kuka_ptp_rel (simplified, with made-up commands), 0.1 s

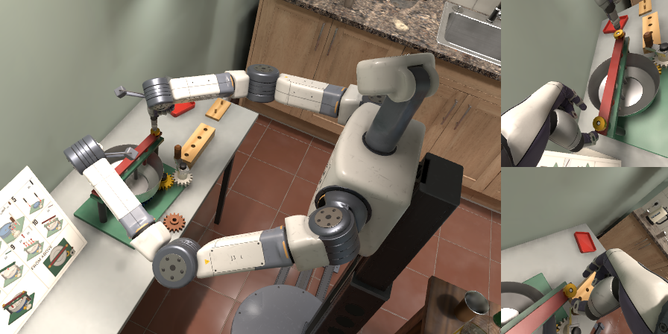R joints 78 5 -75 60 38 -112 110, 670 -88 235, 0 0 -100, 40 -92 0, 26, tips 15 18 124, 15 75 125, 7 43 74, -10 40 66, -22 39 59. L joints 61 26 -36 66 67 -80 -32, 692 183 234, 0 0 -100, -60 80 0, 27, tips 15 -18 125, 15 -76 125, 7 -44 74, -10 -41 66, -21 -39 59. Torso joints 765. Base. Camera 154 828 1227, 14 -66 -74, -91 -38 17

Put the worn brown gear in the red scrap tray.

R: PTP_REL {A1 -0.07, A2 0.33, A3 0.08, A4 0.30, A5 0.04, A6 0.05, A7 -0.03}
R: GRIP(26.5)
L: PTP_REL {A1 0.09, A2 -0.17, A3 -0.14, A4 0.05, A5 -0.18, A6 -0.02, A7 0.22}
L: GRIP(26.8)
SET_base({forward 0.0, left -4.9, turn_left 0.41})
